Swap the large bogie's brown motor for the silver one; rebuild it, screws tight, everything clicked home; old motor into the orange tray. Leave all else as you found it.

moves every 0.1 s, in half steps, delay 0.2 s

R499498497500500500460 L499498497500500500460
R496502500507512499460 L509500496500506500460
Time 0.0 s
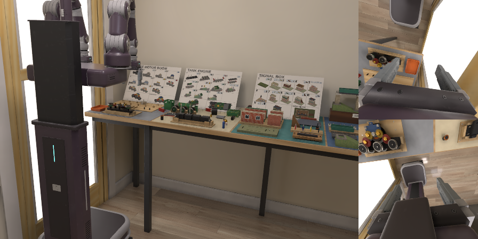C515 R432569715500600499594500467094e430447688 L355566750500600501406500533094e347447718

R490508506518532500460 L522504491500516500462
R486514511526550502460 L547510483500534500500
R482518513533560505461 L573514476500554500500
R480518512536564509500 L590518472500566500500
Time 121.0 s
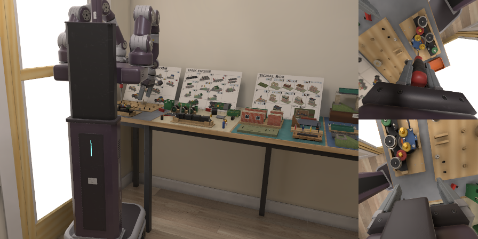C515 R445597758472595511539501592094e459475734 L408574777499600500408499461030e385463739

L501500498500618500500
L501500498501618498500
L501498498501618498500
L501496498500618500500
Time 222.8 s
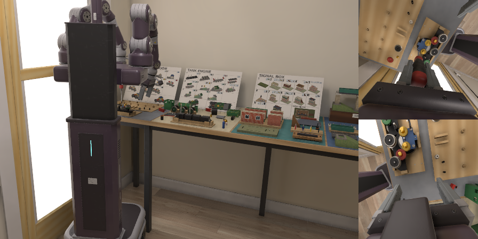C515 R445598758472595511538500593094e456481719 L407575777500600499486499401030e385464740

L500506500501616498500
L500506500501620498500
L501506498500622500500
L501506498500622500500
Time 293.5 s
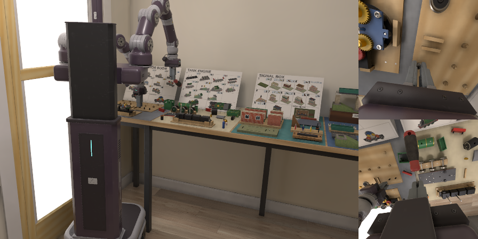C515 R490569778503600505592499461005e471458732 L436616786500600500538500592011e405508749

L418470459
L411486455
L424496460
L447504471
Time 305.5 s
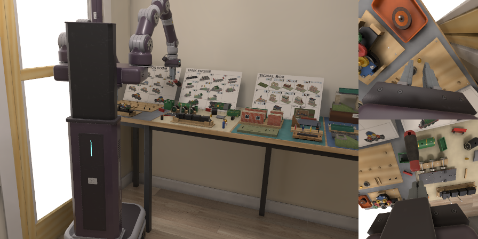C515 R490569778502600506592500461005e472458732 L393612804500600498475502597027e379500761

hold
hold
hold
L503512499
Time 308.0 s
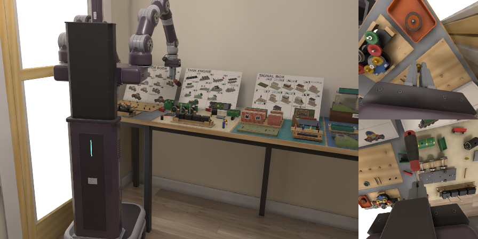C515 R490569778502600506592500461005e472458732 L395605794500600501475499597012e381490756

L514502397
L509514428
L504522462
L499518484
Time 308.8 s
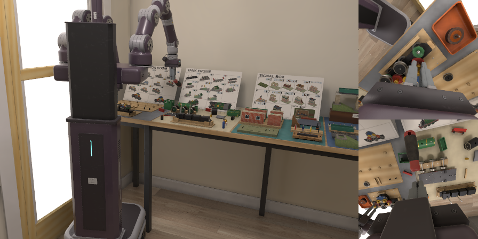C515 R490569778502600506592500461005e472459732 L399607767500600500475500597012e388484747

L497506496
L497508496
L499508497
hold
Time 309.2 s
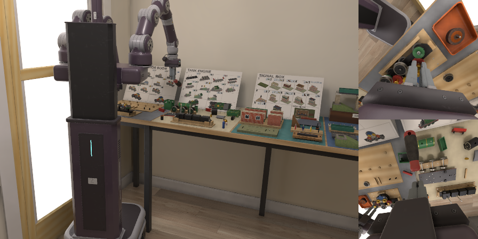C515 R490569778502600506592500461005e472458732 L399608767500600500475500597012e388485747

hold
hold
L496504498
L496510498
L497512496
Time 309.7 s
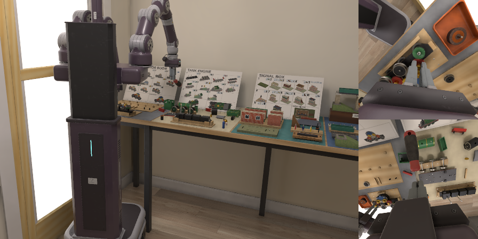C515 R490569778502600506592500461005e472458732 L399609767500600500475500597012e388486747

L499510497
hold
hold
L497506496
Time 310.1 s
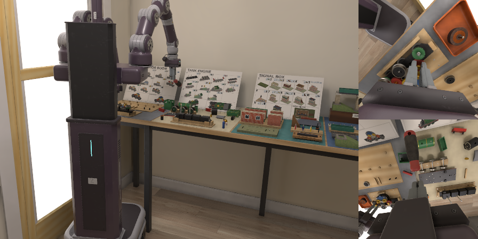C515 R490569778502600506592500461005e472458732 L399610767500600500475500597012e388487748

L497500496
L497496496
L499492497
hold
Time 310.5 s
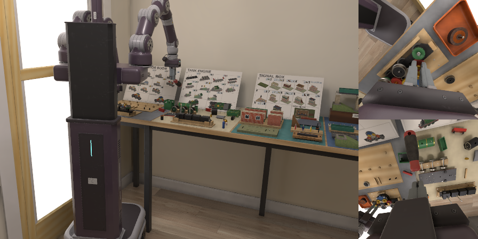C515 R490570778502600506592500461005e472459732 L399610767500600500475500597012e388487748

hold
R497496496 L496494498
hold
hold
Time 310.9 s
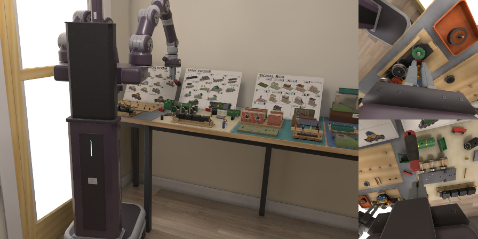C515 R490569778502600506592500461005e472458732 L399610767500600500475500597012e388487747

hold
L499498497
L499500497500500500511
hold
hold
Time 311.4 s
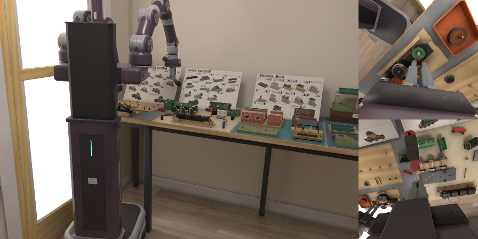C515 R490569778502600506592500461005e472458732 L399610767500600500475500597012e388486747

hold
L498496499
L498484499
L498472504500500500528
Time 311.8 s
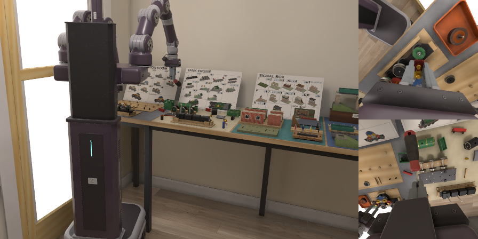C515 R490569778502600506592500461005e472458732 L399610767500600500475500597023e388487747

L502468528500494500500
L509472558500488500500
L514482583500484500500
L515494595500480500500
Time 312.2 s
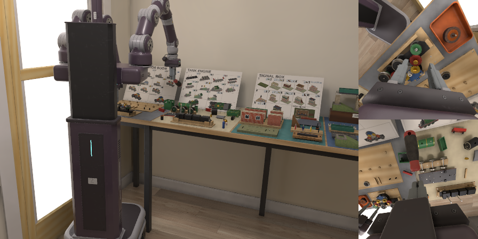C515 R490569778502600506592500461005e472458732 L400605771500600500472500596051e387483747

L515500599501478498500
L514504597503480499500
L511522584502484501500
L510544565502486501500
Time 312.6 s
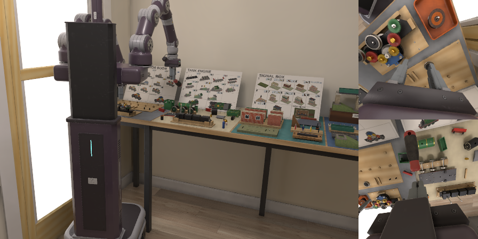C515 R490569778502600506592500461005e472458732 L403604791500600500459501591051e386488753

L506548537
L503538513
L500520500
hold
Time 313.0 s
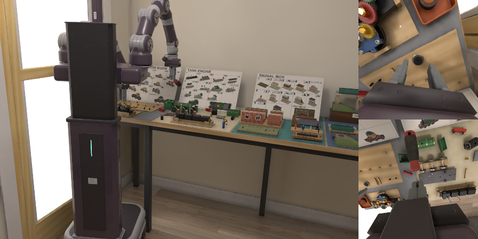C515 R490569778502600506592500461005e472458732 L405612803500600499451500587051e386503759

hold
hold
L499514497501500498500
L499528497499500497500
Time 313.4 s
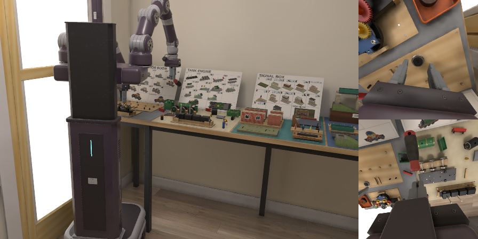C515 R490569778502600506592500461005e472458732 L405614803500600500452500588051e386505759

L499534497
L499530497
L499518497
hold
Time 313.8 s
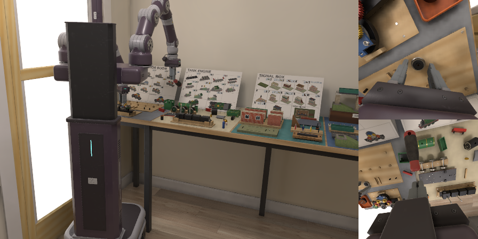C515 R490569778502600506592500461005e472458732 L405619803501600500452501588051e386510760

hold
L498496499500500500460
L498498499500500500460
L498498499500500500460
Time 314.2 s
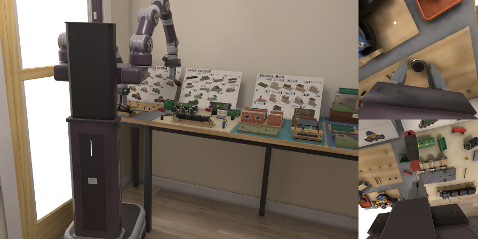C515 R490569778502600506592500461005e472458732 L406621803501600500452501588051e386512760

L496498498500500500490
L496496498500500500490
L499486497500500500490
L499470497
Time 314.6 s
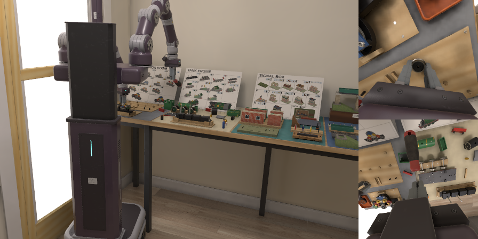C515 R490569778502600506592500461005e472458732 L405621803501600500452501588033e386512760

L496444494
L495424488
L486428462500500500500
L477446435
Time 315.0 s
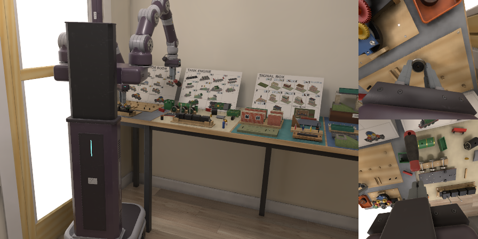C515 R490569778502600506592500461005e472458732 L405613802501600500452500588033e386506760

L468470417
L465490409
L464498406
L465498404
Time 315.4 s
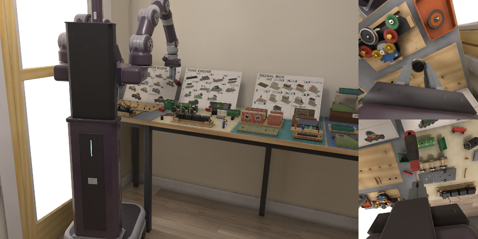C515 R490569778502600506592500461005e472458732 L401604789501600501452500588033e384489754

L466498407
L469500415
L478508442
L487514469
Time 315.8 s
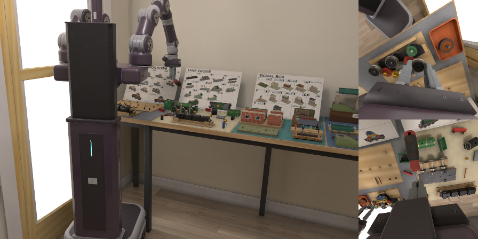C515 R490569778502600506592500461005e472458732 L394604770501600501452500588033e383481748

L494512486
hold
hold
hold
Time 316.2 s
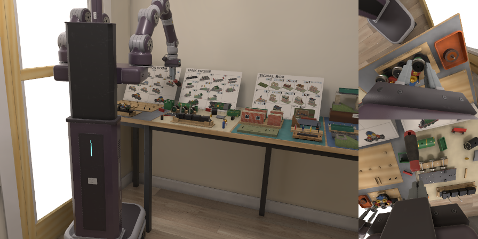C515 R490569778502600506592500461005e472458732 L392606764501600500452500588033e383481747

L500502500
L500506500
L500508500
L498506499
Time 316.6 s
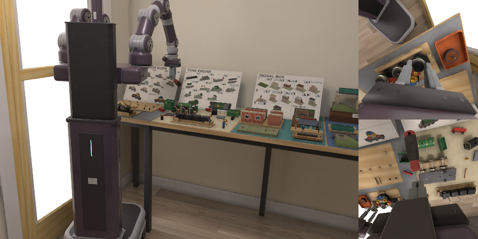C515 R490569778502600506592500461005e472458732 L392606764501600500452500588033e383482747

L498504499
hold
hold
hold
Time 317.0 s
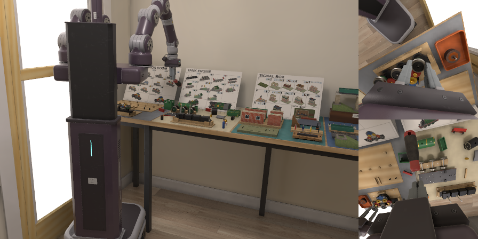C515 R490569778502600506592500461005e472458732 L392608764501600500452500588033e383483747

L499504497
L499510497
L498514499
L498518499
hold
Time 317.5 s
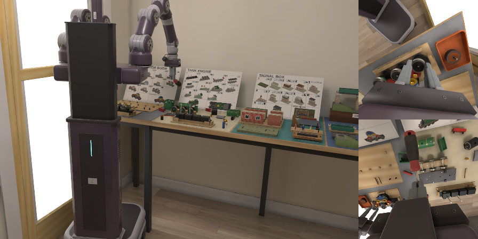C515 R490569778502600506592500461005e472458732 L392609764501600500452500588033e383484747

hold
L499506497
L499500497
L499496497
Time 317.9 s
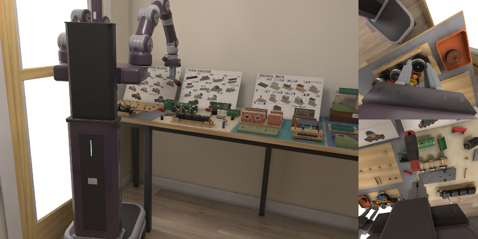C515 R490569778502600506592500461005e472459732 L392609764501600500452500588033e384485748

L499490497
hold
hold
hold
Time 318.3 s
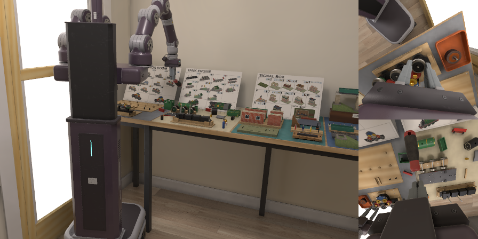C515 R490569778502600506592500461005e472458732 L392609764500600500452500588033e384484747

hold
hold
L498498499500500500514
L498500499
hold
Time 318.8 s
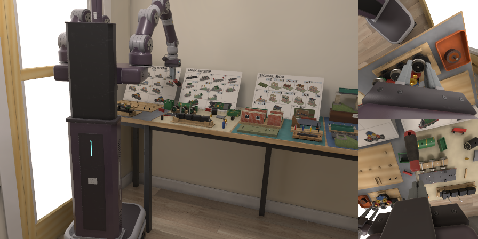C515 R490569778502600506592500461005e472458732 L392609764500600500452500588033e384484747

hold
L498496499
L499486497
L499472497
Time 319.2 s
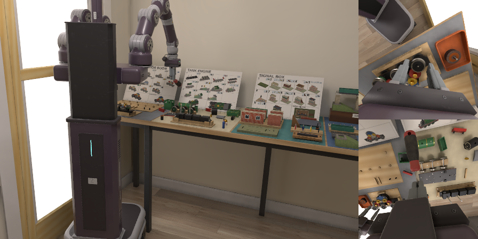C515 R490569778502600506592500461005e472458732 L392609764500600500452500588047e384484747

L498448495
L499428493500496500540
L500416482498476499540
L501414471498454499540
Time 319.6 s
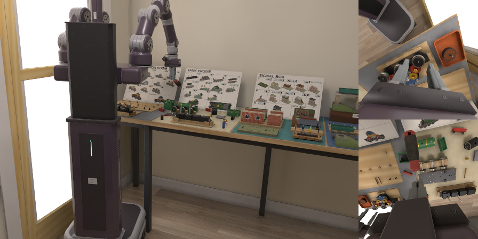C515 R490569778502600506592500461005e472458732 L392601764500600501451500587047e383479745

L502416465499444502511
L503424463499446502500
L501444471499458502500
L501464480497472501500
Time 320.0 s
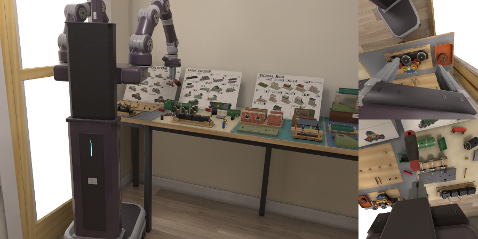C515 R490569778502600506592500461005e472458732 L393583758500600501426500568094e380463736

L498482490
L497494496500496500500
hold
L499500497
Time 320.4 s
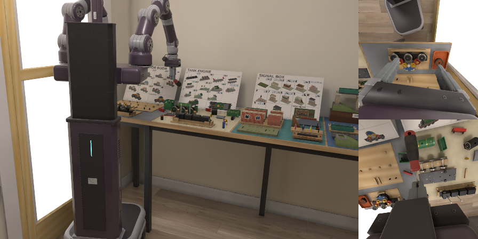C515 R490569778502600506592500461005e472458732 L393577755500600500416500554094e378456729

hold
B499496500
B497488500
B494478500
B492469500
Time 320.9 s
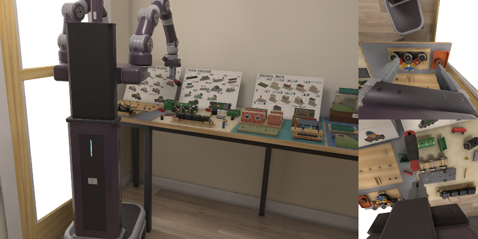C515 R490569778503600506592500461005e472458732 L393577755500600501416500554094e379456729

B490461500
B488454500
B486448500
B485442501
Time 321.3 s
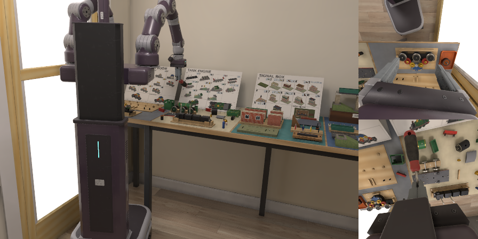C515 R502569773503600506592500461005e484458728 L405577750500600501416500554094e390456724

B484437501
B483434500
B482432500
B481430500
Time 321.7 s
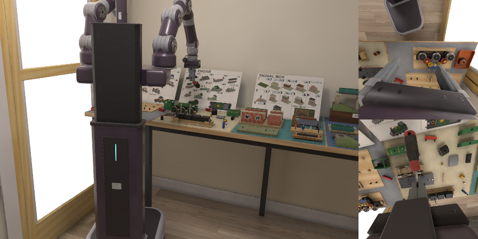C515 R525569765503600506592500462005e507458719 L428577742500600501416500554094e413456716

B481430500
B482432500
B483435500
B484439500
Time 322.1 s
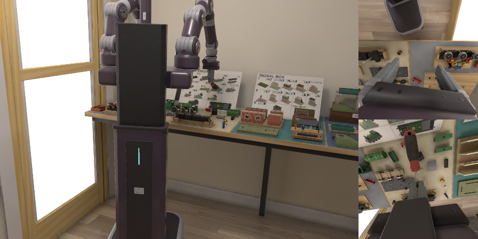C515 R554569754502600506592500462005e535458709 L457577731500600501416500554094e442456705

B485444501
B487450501
B489456500
B491464500
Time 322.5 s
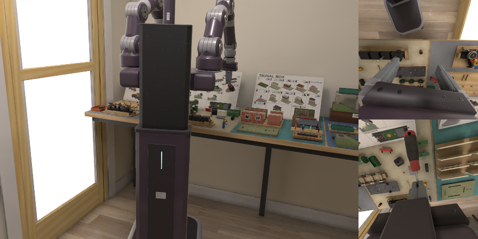C515 R579569745502600506592500462005e560458699 L482577722500600501416500554094e467456696

B493472500
B495481500
B497490500
hold
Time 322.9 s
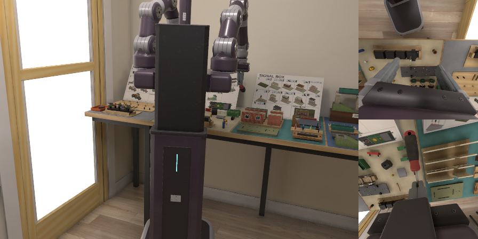C515 R595569739502600506592500462005e576458694 L497577716500600501416499554094e482456691

hold
hold
hold
hold
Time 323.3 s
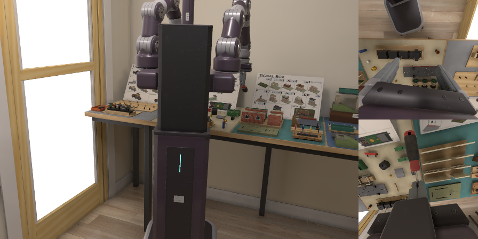C515 R596569739502600506592500462005e578458693 L499577715500600501416500554094e485456690

hold
hold
hold
R502506510503500499500
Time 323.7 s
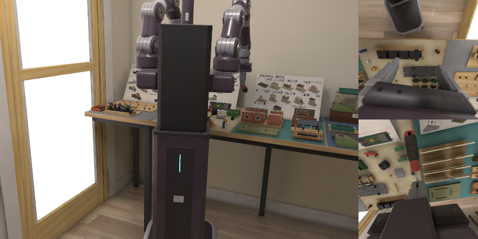C515 R597569739502600506592500462005e578458693 L500577715500600501416500554094e485456689

R509518522506500496500
R519534543513500493500
R526546560517500493500
R531554572522500491500
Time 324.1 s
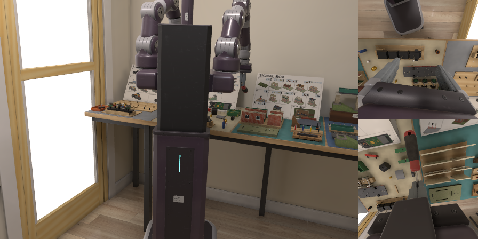C515 R598571741503600508592500462005e579460695 L499577715500600501416500554094e485456689

R534556575523500489500
R533558577523500489500
R531558576523498489500
R530560573522498491500
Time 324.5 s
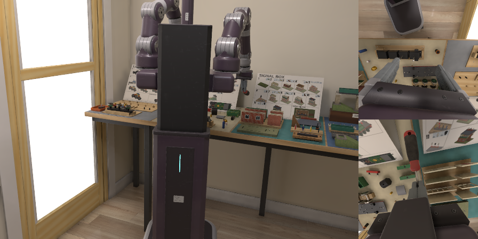C515 R604583755509598520592500461005e582472702 L499577715500600501416500554094e485456689

R529560571520500492500
R529560566517500493500
R524558559517500493500
R517552542514500494500
